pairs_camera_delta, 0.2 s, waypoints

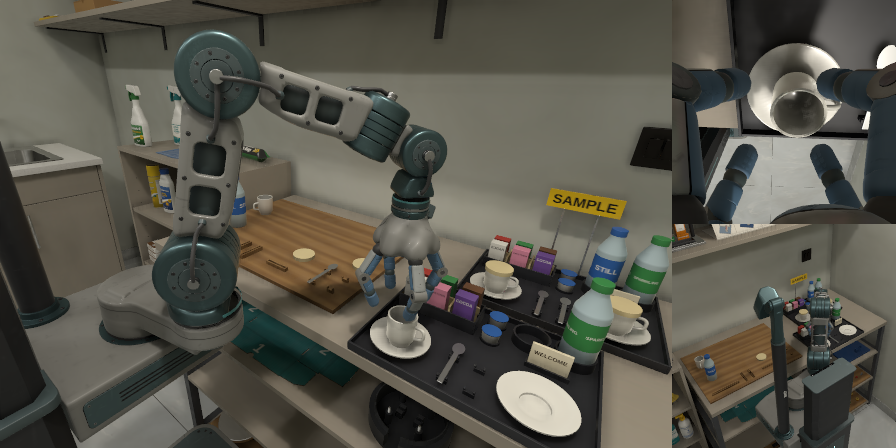R 115 129 621, -3 92 39, 18 39 -90, 75, tips 0 -47 158, 47 0 158, 0 47 157, -47 0 158. Base. Camera 1319, 3 -92 -39

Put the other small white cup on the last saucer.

position x=-43 y=-46 z=+61 rotation rx=+0.2 ry=-8.7 rz=-3.9 grip=+1 thumb thumb_x=+0 thumb_y=+0 thumb_z=+0 index index_x=+0 index_y=+0 index_z=+0 middle middle_x=+0 middle_y=+0 middle_z=+0 ring ring_x=-1 ring_y=+0 ring_z=+0 | base forward=+0 left=+0 turn_left=+0.0
